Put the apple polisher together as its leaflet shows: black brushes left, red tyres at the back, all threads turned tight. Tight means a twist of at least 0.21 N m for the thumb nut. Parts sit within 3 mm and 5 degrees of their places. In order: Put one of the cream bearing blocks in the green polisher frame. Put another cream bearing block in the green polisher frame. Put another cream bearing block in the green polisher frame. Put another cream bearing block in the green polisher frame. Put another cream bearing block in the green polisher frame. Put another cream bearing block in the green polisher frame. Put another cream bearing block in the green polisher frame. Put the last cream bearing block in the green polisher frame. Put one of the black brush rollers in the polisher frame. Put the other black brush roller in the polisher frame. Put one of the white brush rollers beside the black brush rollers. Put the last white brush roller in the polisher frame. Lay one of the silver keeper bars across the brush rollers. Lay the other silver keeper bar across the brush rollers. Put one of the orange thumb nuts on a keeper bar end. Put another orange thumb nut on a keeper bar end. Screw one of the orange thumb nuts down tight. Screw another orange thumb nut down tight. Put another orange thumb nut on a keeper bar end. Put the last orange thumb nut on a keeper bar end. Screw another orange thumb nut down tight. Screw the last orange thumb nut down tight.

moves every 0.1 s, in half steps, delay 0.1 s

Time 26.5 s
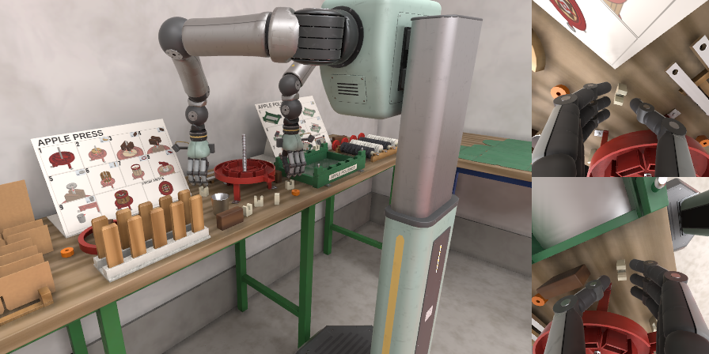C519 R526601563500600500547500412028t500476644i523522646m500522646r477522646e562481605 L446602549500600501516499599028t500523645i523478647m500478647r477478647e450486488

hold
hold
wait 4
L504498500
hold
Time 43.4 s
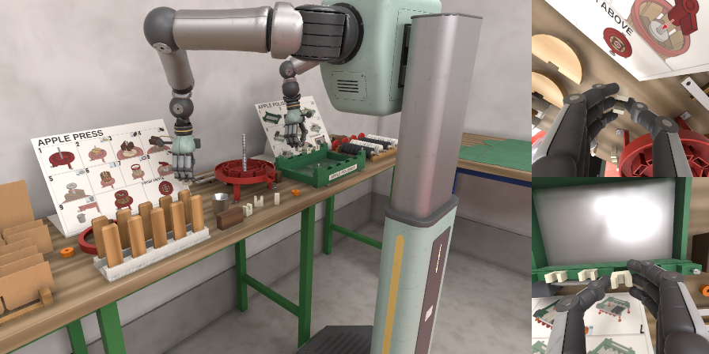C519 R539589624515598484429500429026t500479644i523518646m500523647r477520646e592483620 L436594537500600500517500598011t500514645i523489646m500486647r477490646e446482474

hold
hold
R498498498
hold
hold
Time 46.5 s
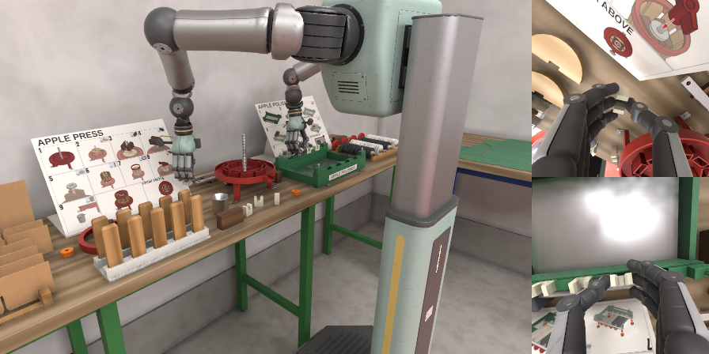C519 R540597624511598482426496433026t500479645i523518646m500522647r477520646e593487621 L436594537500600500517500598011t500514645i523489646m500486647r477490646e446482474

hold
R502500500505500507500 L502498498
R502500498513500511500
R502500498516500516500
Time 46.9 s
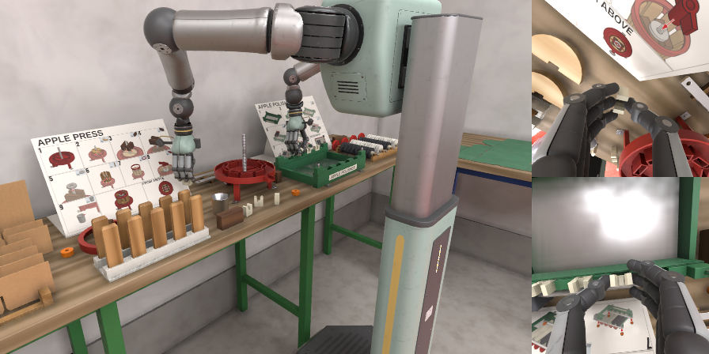C519 R540597624508598485426495433026t500479645i523518646m500522647r477520646e598486622 L436594537500600500517500598011t500514645i523489646m500486647r477490646e446482474

R502498500516500516500
R502498500516500516500
R502500498516500516500
R502500498513500513500
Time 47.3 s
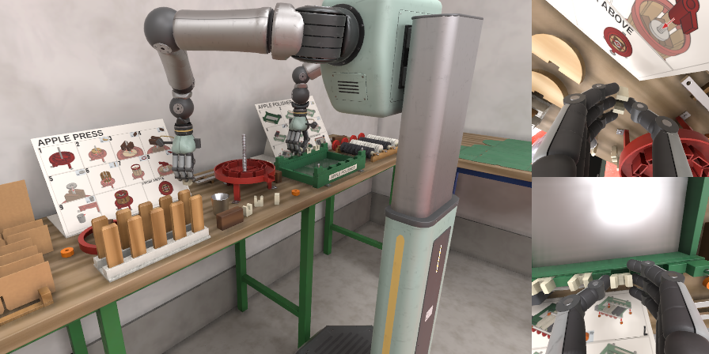C519 R539597624498600495427495432026t500478645i523518646m500522647r477520646e605486623 L436594537500600500517500598011t500514645i523489646m500486647r477490646e446482474

R500498498511500511500
hold
hold
hold
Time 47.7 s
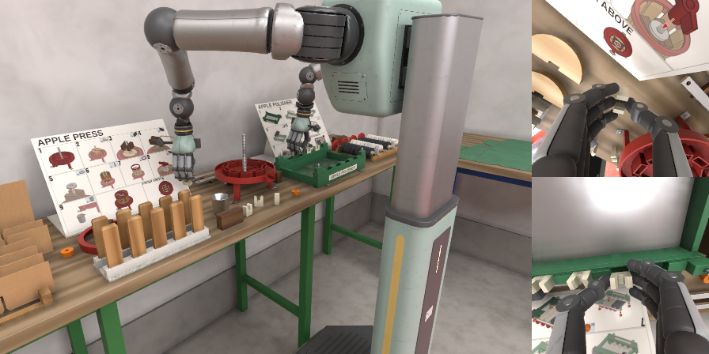C519 R539596624490599503427495432026t500478645i523518646m500522647r477520646e610486623 L436594537500600500517500598011t500514645i523489646m500486647r477490646e446482474

R502498498496500498500
R504498496495500493500
R505498494493500491500
R504498496491500491500
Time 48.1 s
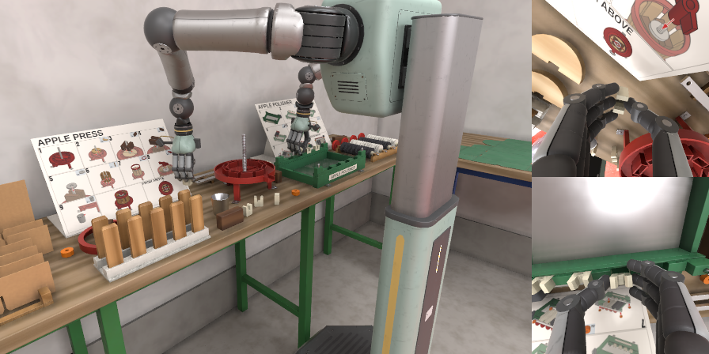C519 R540596624492600501427495432026t500478645i523518646m500522647r477520646e609486623 L436594537500600500517500598011t500514645i523489646m500486647r477490646e446482474

R504498496491500493500
R502498496493500493500
R502500500493500491500
R500502502491500491500
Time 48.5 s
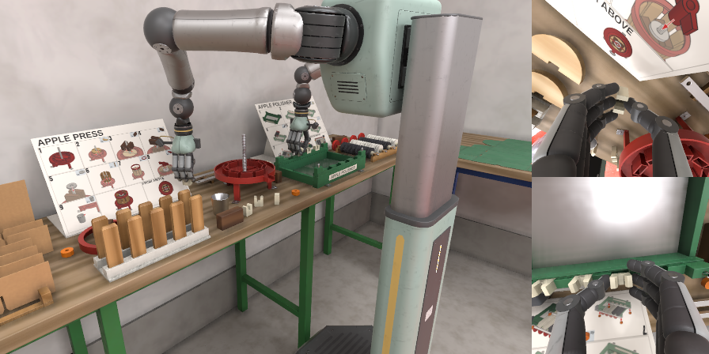C519 R540596623498600495427495432026t500478645i523518646m500522647r477520646e606486623 L436594537500600500517500598011t500514645i523489646m500486647r477490646e446482474

R498504504489500489500 Li500500501
R498504504487500487500
R498504504487500489500
R498504504489500491500 Li500502499
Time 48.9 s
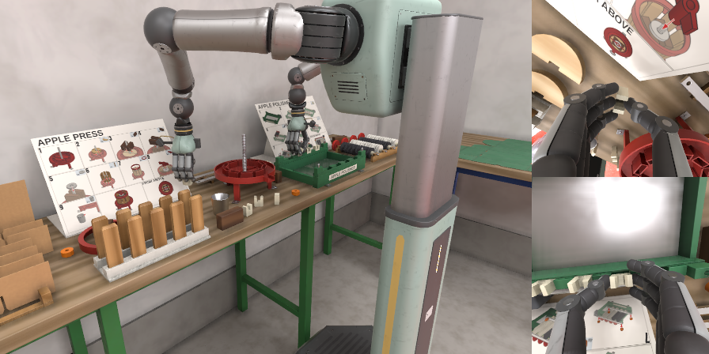C519 R540597624506599487427496432026t500478645i523518646m500522647r477520646e598487622 L436594537500600500517500598011t500514645i523489647m500486647r477490646e446482474

hold
hold
hold
R502502498498500498500
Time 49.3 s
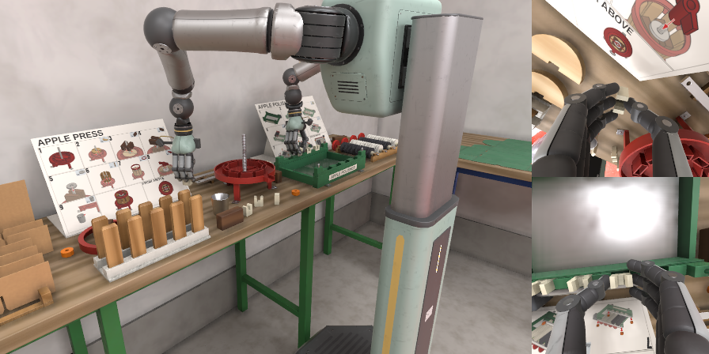C519 R539597624511598482426495433026t500479645i523518646m500522647r477520646e593488621 L436594537500600500517500598011t500514645i523489646m500486647r477490646e446482474

R502498498
R502498498494500495500
R502498498491500491500
R502498498489500489500
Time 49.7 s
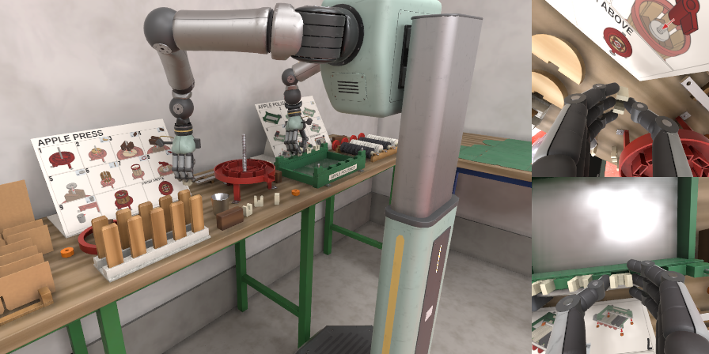C519 R539597624514597478426495433026t500478645i523518646m500522647r477520646e589489620 L436594537500600500517500598011t500514645i523489646m500486647r477490646e446482474

R502498498491500491500
R502500498493500493500
R502502500495500493500
R502500500496500496500
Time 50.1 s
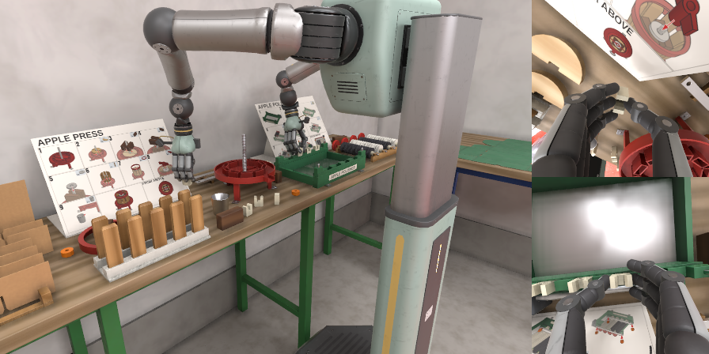C519 R539597624519594473426496433026t500478645i523518646m500522647r477520646e584490618 L436594537500600500517500598011t500514645i523489646m500486647r477490646e446482474

R502500498
hold
hold
Rt500502499m500497499r500499500 Li500500499
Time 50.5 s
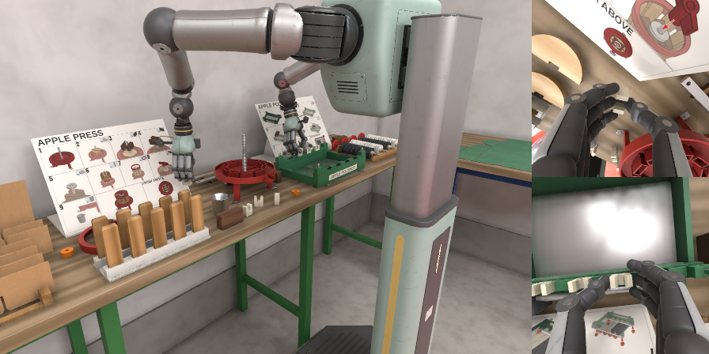C519 R539597624521593471426496433026t500478645i523518646m500522647r477520646e582491617 L436594537500600500517500598011t500514645i523489646m500486647r477490646e446482474

R502498498t500499500m500499500r500499500
Ri500501500m500501500r500501500
Rt500499500r500502500
Rt500499500i500502500m500501500r500503500
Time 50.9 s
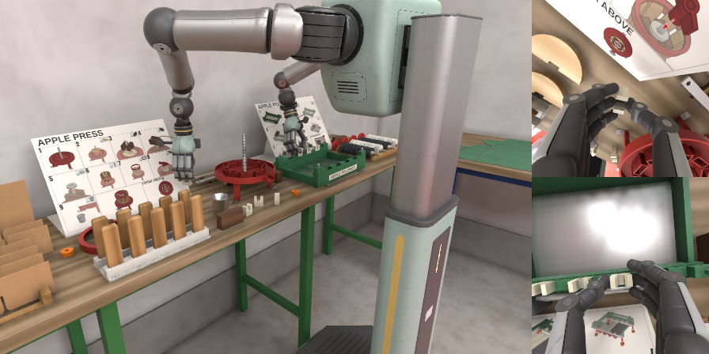C519 R539597624521593471426496433029t500477645i523519646m500523647r477520646e582491617 L436594537500600500517500598011t500514645i523489646m500486647r477490646e446482474

Rt500498500i500502500m500501500
Rt500494500i500506500m500505500r500505500
Rt500492500i500507501r500506501
Rt500495500
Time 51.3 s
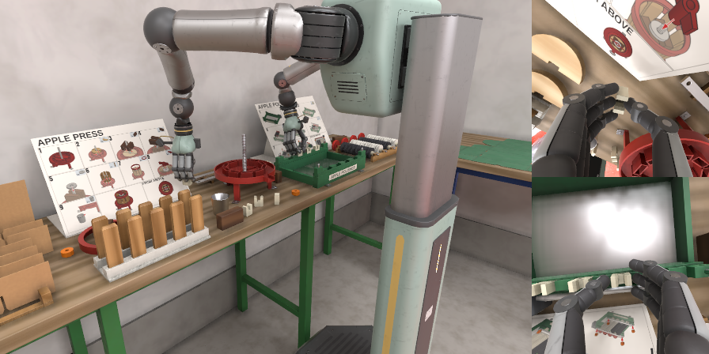C519 R539597624521593471426496433035t500474645i523523646m500526647r477524646e582491617 L436594537500600500517500598011t500514645i523489646m500486647r477490646e446482474

Ri500504501m500501500 Li500500501
Ri500502500
Li500502500
hold
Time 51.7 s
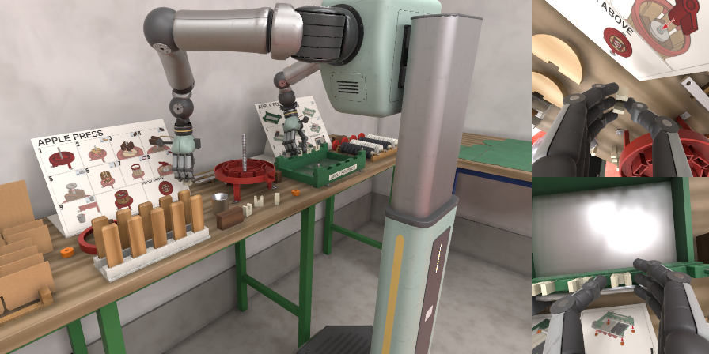C519 R539597624521593471426496433040t500471645i523527647m500528647r477527647e582491617 L436594537500600500517500598011t500514645i523489647m500486647r477490646e446482474

hold
R502496498
Rr500501500
R502496498
